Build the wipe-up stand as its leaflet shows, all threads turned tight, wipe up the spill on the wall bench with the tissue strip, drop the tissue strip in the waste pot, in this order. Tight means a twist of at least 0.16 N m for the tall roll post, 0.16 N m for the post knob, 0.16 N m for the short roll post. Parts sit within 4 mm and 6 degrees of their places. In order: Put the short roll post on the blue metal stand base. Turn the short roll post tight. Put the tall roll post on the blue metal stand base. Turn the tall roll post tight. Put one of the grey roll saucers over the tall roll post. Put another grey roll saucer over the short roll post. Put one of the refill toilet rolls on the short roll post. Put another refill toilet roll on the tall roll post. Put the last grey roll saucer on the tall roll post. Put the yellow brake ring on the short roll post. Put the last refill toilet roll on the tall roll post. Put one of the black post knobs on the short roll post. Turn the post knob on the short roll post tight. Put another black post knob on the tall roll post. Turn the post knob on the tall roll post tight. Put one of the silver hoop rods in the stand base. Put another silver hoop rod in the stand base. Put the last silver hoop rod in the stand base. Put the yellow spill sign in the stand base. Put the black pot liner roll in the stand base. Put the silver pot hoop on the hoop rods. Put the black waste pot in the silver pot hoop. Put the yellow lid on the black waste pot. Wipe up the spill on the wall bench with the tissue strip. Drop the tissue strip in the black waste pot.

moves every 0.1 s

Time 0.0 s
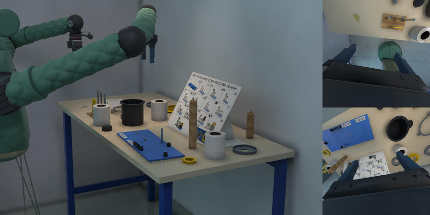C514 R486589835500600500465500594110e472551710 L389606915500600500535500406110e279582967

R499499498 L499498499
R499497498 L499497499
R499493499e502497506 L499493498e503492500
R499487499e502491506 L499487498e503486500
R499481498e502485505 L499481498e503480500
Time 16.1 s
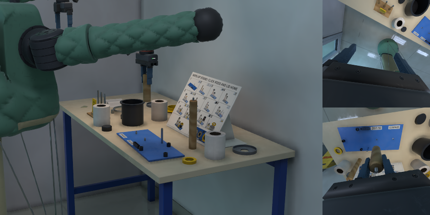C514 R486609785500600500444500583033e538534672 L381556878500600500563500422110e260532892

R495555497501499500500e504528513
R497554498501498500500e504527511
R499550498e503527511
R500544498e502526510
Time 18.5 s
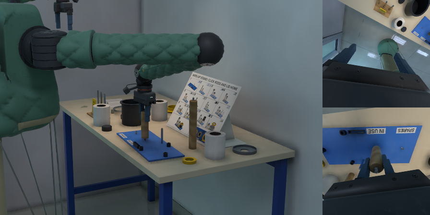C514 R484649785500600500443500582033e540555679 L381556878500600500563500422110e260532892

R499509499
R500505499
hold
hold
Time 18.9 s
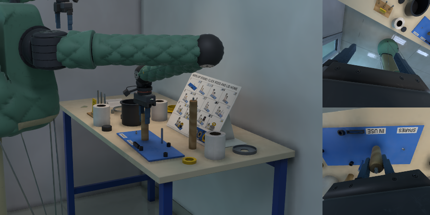C514 R484651785500600500443500582033e540556679 L381556877500600500563500422110e260532892

R500501498500523500500e500504502
R500500498500546500500
R500500498500557500500
R500500498500558500500e500512499
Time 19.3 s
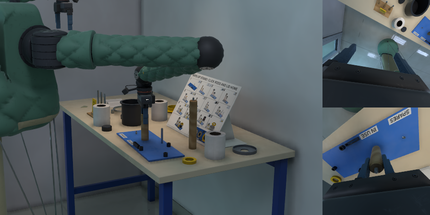C514 R484651785500600500490500600033e540559678 L381556878500600500563500422110e260532892

R500500498500559500500
R499500498500559500500e500511500
R499500498500559500500
R499500498500559500500e500512499
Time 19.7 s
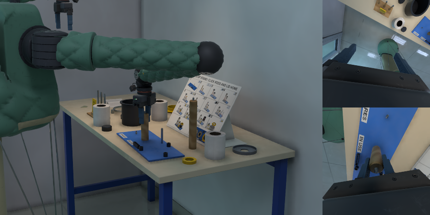C514 R484651785500600500567500574033e540563677 L381556878500600500563500422110e260532892

R499500498500559500500
R499500498500560500500e499514500
R499500497501558500500
R499500497501558500500e499512497
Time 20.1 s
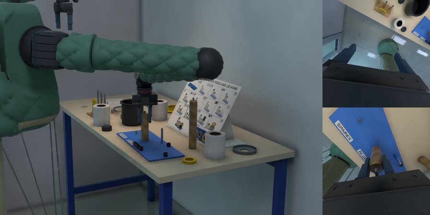C514 R484651785500600500600500501033e540567676 L381556878500600500563500422110e260532892

R499500497500559500500
R499500498500558500500e499513499
R499500498500560500500
R499500498500560500500e499511500
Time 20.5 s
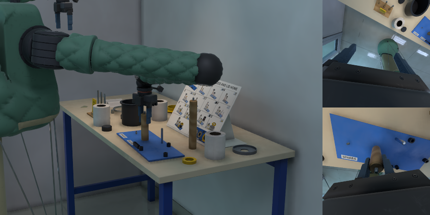C514 R484651785500600500568500427033e539572674 L381556878500600500563500422110e260532892

R499500498500559500500
R499500498500560500500
R499500498500559500500e498514499
R499500498500559500500
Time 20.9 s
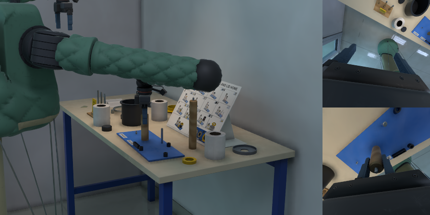C514 R484651785500600500492500400033e538577673 L381556878500600500563500422110e260532892

R499500498500559500500e498513500
R499500498500555500513
R499500498500537500500
R499500498500515500500
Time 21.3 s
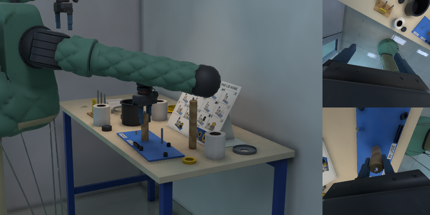C514 R484651785500600500428500430034e538581672 L381556878500600500563500422110e260532892

hold
hold
hold
R500499499500477500500e501494506
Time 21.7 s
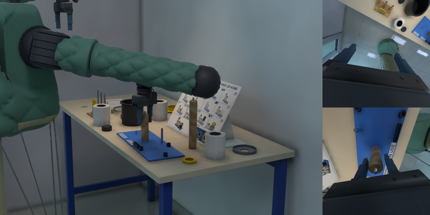C514 R484651785500600500427500432046e538582672 L381556878500600500563500422110e260532892

R500499499500454500500
R500499499500442500500e503487506
R499499499501443500500
R499498499501442500500
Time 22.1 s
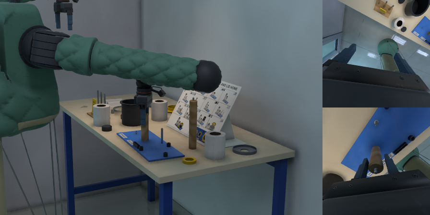C514 R484651785500600500490500400046e538577673 L381556878500600500563500422110e260532892

R500498498500441500500e502488506
R500499498500442500500
R500499499500441500500e502488507
R500499499500441500500
